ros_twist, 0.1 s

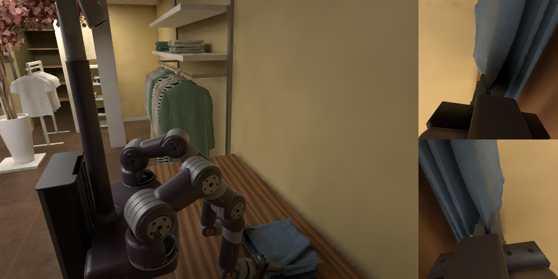R 514 -131 68, 94 -3 -34, 34 -2 94, 13. L 522 95 67, 94 -3 -34, -34 1 -94, 13. Base. Camera 30 -707 877, 32 88 -36, 94 -34 -1

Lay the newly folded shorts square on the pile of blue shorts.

right_twist: {linear: {x: 0.004, y: -0.007, z: 0.026}, angular: {x: -0.03, y: 0.02, z: -0.01}}
right_gripper: {position: 0.026}
left_twist: {linear: {x: 0.004, y: 0.002, z: 0.023}, angular: {x: 0.02, y: 0.02, z: 0.00}}
left_gripper: {position: 0.026}
cmd_vel: {linear: {x: 0.000, y: 0.000}, angular: {z: 0.00}}
